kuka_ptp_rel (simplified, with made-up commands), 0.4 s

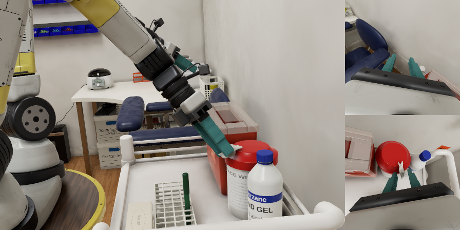R joints -5 18 25 123 107 -44 64, 588 -55 1035, 55 -22 -81, 20 -90 38, 34. L joints 42 -4 16 126 76 -7 100, 565 438 1158, 71 41 -58, 50 -87 0, 42. Camera 448 -827 1341, 4 96 -27, 100 -6 -7

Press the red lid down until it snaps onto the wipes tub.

R: PTP_REL {A1 0.00, A2 -2.05, A3 1.45, A4 -2.08, A5 4.74, A6 -1.16, A7 -4.12}
